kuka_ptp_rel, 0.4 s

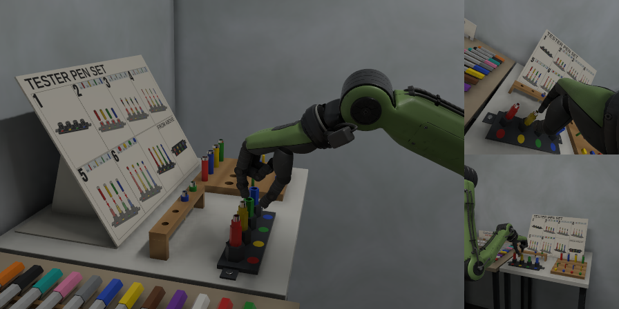R joints -15 13 129 -63 16, 434 -216 945, 24 -3 -97, 96 -12 24, 9, tips 15 28 124, 16 60 125, 7 43 74, -10 40 66. Torso joints 811. Camera 269 366 1208, 31 -90 -31, -94 -34 3

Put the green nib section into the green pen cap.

PTP_REL {A1 13.73, A2 1.70, A3 -9.61, A4 -9.56, A5 3.99}
GRIP(11.4)
SET_index({index_x -0.7, index_y 6.6, index_z 0.7})
